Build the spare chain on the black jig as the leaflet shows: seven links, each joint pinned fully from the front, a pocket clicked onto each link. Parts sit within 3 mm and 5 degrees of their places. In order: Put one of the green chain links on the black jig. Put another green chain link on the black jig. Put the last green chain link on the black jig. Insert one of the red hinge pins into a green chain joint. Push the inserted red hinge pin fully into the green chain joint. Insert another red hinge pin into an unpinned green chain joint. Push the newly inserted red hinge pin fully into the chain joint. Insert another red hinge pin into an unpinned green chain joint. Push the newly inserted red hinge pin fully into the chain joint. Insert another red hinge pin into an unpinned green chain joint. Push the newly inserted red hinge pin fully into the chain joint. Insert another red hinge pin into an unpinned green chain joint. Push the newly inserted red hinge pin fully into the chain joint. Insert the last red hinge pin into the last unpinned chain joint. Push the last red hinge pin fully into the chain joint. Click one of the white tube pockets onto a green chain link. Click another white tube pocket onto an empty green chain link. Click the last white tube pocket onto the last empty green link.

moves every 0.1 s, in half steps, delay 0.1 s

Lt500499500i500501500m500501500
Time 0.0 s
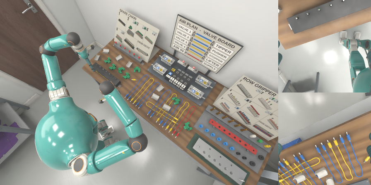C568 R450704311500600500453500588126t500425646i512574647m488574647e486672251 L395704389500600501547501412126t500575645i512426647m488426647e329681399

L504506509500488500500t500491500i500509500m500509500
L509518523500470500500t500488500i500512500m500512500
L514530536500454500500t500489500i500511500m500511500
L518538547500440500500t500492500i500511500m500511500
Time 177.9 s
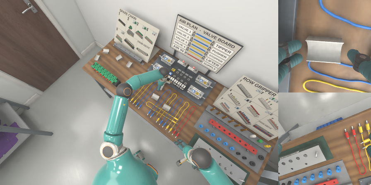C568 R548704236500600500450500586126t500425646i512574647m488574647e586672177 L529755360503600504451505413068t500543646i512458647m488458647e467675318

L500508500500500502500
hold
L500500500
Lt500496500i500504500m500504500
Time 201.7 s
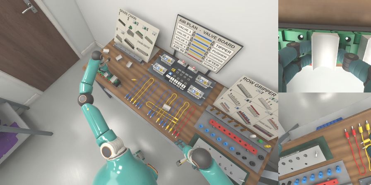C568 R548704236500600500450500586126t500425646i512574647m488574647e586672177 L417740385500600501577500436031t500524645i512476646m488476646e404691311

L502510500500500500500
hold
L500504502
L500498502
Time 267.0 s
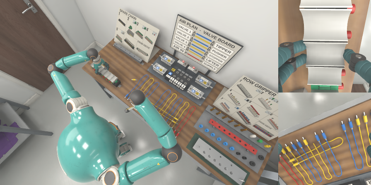C568 R487704298500600500449500586126t500425646i512574647m488574647e525673240 L409741392501600502433502426052t500536646i512467646m488468646e338699371

hold
hold
L500502500t500496500i500503500m500503500
L500504500t500499500i500500501m500500501
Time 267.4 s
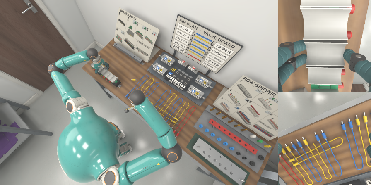C568 R487704298500600500449500586126t500425646i512574647m488574647e525673240 L409741392501600502433502426052t500536646i512466647m488467646e338699371

Lt500501500i500498500m500498500
Lt500503500i500497500m500497500
L500494500t500504499i500496499m500496499
L500488500t500506500i500494500m500493500
Lt500504500
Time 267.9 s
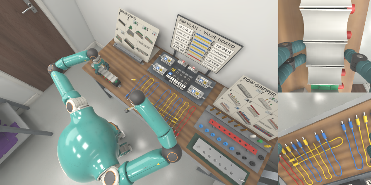C568 R487704298500600500449500586126t500425646i512574647m488574647e525673240 L409740392501600502433502426060t500540645i512463647m488463647e338699371

L500498500
hold
hold
L499472506500498500500t500499500i500501500m500501500
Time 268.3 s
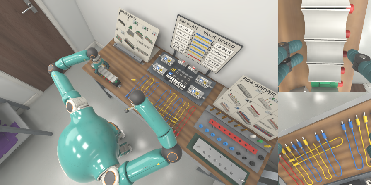C568 R487704298500600500449500586126t500425646i512574647m488574647e525673240 L409739392501600502433502426067t500543646i512459647m488459647e338699371

L493448515500496500500e505484503
L476460544500490500500e497472495
L459486575500482500500e492480492
L451498591500478500500e493494494
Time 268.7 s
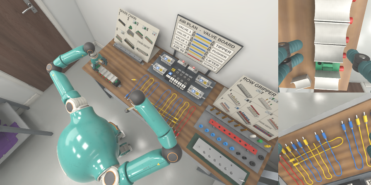C568 R487704298500600500449500586126t500425646i512574647m488574647e525672240 L404732401501600502439502421065t500542646i512460647m488459647e338695370

L450502593500478500500
L450506593502478502500
L451504591502478500500
L451508591502480500500
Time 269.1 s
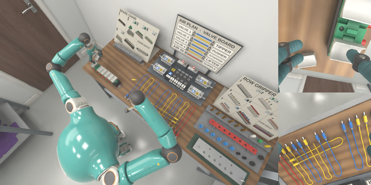C568 R487704298500600500449500586126t500425646i512574647m488574647e525672240 L393732422501600501453501412065t500542646i512460647m488460647e339694371

L454518588502480500500
L463546572502484500500
L475570548502488500500
L486570526
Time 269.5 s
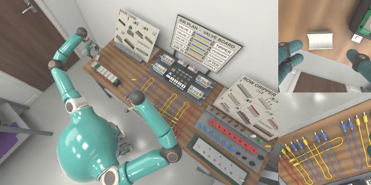C568 R487704298500600500449500586126t500425646i512574647m488574647e525672240 L384742437501600501465501406065t500542646i512460647m488460647e343692374

L496554509502498500500
L500530500
L500510498
hold
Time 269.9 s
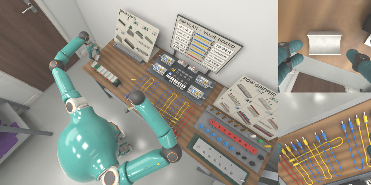C568 R487704298500600500449500586126t500425646i512574647m488574647e525672240 L384749438500600502466502406065t500542646i512460647m488460647e343694374

hold
L500516500
L500530500
L500532500502498498500
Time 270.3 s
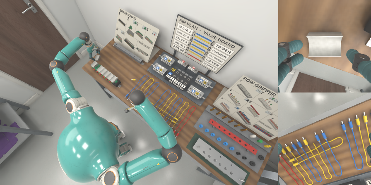C568 R487704298500600500449500586126t500425646i512574647m488574647e525672240 L384751438500600502466502406065t500542646i512460647m488460647e343694374

L500528500
L500516500
hold
L500500500
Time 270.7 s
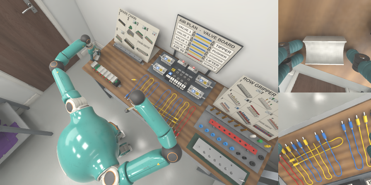C568 R487704298500600500449500586126t500425646i512574647m488574647e525672240 L384756439501600503466503406065t500542646i512460647m488460647e342695374

hold
Lt500496500i500504500m500504500
L500502500t500495500i500505500m500505500
L500504498500500502500t500495500i500505500m500505500
Lt500495500i500505500m500505500
Lt500495500i500505500m500505500
Lt500495500i500505500m500505500
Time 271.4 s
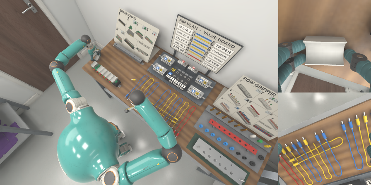C568 R487704298500600500449500586126t500425646i512574647m488574647e525672240 L384756438500600503466503406055t500537646i512465647m488466647e342695374

Lt500499500i500501500m500501500
Lt500496499i500503499m500502499
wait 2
L500496502m500502500
L500488502
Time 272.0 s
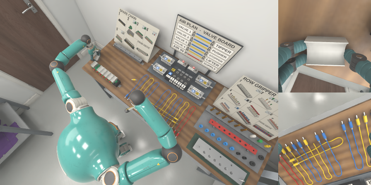C568 R487704298500600500449500586126t500425646i512574647m488574647e525672240 L384756438500600503466503406053t500537645i512467647m488467646e342695374

L500480500
L500478500
L500486500
L500494500
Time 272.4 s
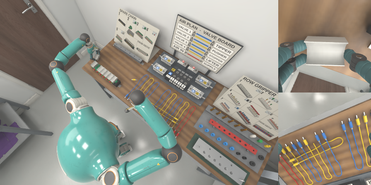C568 R487704298500600500449500586126t500425646i512574647m488574647e525672240 L384752438500600503466503406053t500537645i512467647m488467647e342695374

hold
hold
L500476500
L501450496500502500500
L505430487500504500500
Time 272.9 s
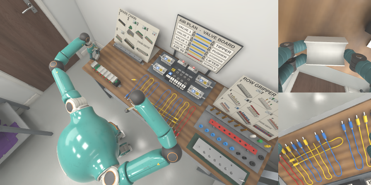C568 R487704298500600500449500586126t500425646i512574647m488574647e525672240 L384748438500600503466503406053t500537645i512467647m488467647e342694374

L510422474500508500500
L517434453500516500500
L522456431498522502500
L525478417498526502500e473504482
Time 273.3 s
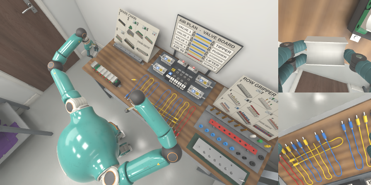C568 R487704298500600500449500586126t500425646i512574647m488574647e525672240 L386734430501600503458503409053t500537645i512466647m488467647e339694371

L526492412498526500500e470494477
L526496412498526500500e472498477
L525498417496526499500e478494481
L520508439496518499500e487488487
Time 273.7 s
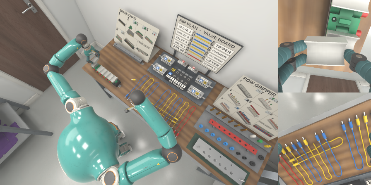C568 R487704298500600500449500586126t500425646i512574647m488574647e525672240 L392731411501600503440503420053t500537645i512466647m488467647e333694366

L512516464498510500500
L505514485498506500500
hold
hold
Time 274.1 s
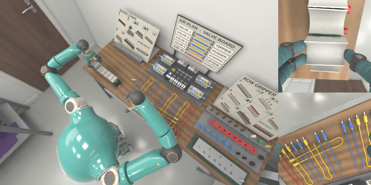C568 R487704298500600500449500586126t500425646i512574647m488574647e525672240 L394734404501600502435502424053t500537645i512466647m488467647e331693365

hold
L500502500
L500504500500502500500
L500506500
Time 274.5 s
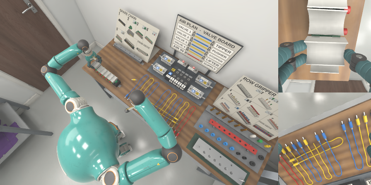C568 R487704298500600500449500586126t500425646i512574647m488574647e525672240 L394734404501600501434502425053t500537645i512466647m488467647e331693365

L500506500
L500508500
L500508500
L500506500
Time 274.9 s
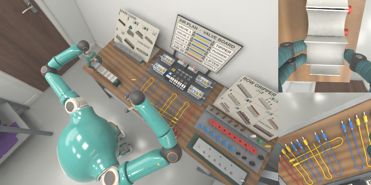C568 R487704298500600500449500586126t500425646i512574647m488574647e525672240 L395736404501600501434502425053t500537645i512466647m488467647e331694365

hold
hold
hold
L500508500
L498514502
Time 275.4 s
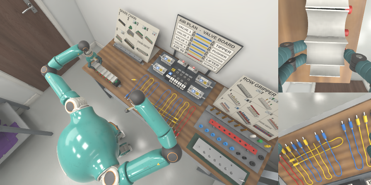C568 R487704298500600500449500586126t500425646i512574647m488574647e525672240 L395737404501600501434502425053t500537645i512466647m488467647e331694365

L498516502
L500516500
L500514500
L500508500
